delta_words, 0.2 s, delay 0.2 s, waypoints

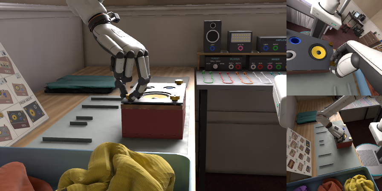R -42 211 946, 0 100 0, 81 0 -58, 17, tips 21 47 176, 34 86 178, 9 85 178, -14 61 79, -31 59 72. Base. Camera 347, 0 23 97, 100 2 0

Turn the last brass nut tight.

R left 1 up 2 away 1 ccw 5 tipleft 1 open 3t500499500i500502501m500502500r499500500l501499501 B500500500
